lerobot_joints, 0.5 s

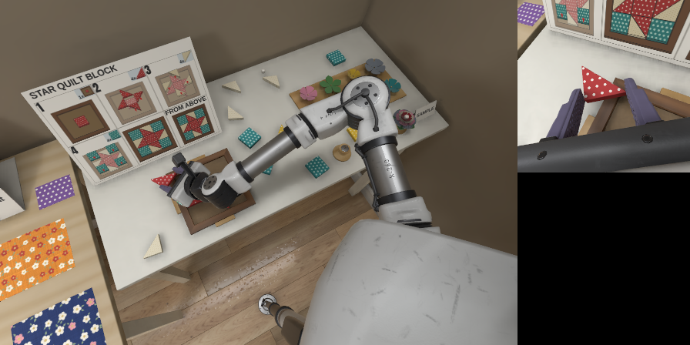R joints -23 99 -110 119 -149 53 90, 353 582 65, 13 77 -62, 99 -16 0, 51. Torso joints 614. Base. Camera 143 273 814, 38 10 -92, 32 -95 3
{"j1.pos": -22.7, "j2.pos": 99.3, "j3.pos": -110.3, "j4.pos": 118.7, "j5.pos": -149.5, "j6.pos": 52.8, "j7.pos": 90.0, "grip.pos": 46, "t1.pos": 613.9, "forward.pos": 0.0, "left.pos": 0.0, "turn_left.pos": 0.0}

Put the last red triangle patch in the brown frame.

{"j1.pos": -23.4, "j2.pos": 97.2, "j3.pos": -109.0, "j4.pos": 125.0, "j5.pos": -148.6, "j6.pos": 78.3, "j7.pos": 105.6, "grip.pos": 37, "t1.pos": 612.1, "forward.pos": -0.1, "left.pos": 0.0, "turn_left.pos": 0.0}
